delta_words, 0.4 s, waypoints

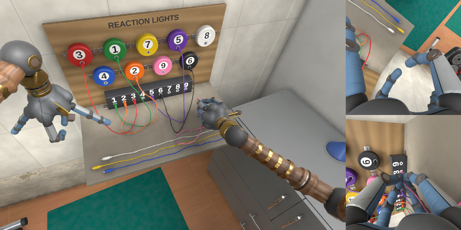R 173 740 697, -32 33 89, -59 67 -45, 1, tips 0 -10 180, 10 1 180, 0 11 180, -12 1 180. L -342 587 418, 0 100 0, 16 0 -99, 20, tips 0 20 162, 143 0 160, 0 -20 162, -146 0 158. Base. Camera 821, 3 77 64, 100 -4 0

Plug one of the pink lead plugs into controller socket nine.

R left 34 down 27 away 64 tipnear 1 ccw 3 tipright 1 close 1t500510494i486499492m500486492r513499493 L right 1 up 1 open 1t500500500i503500497m500500500r500500500 B500500500
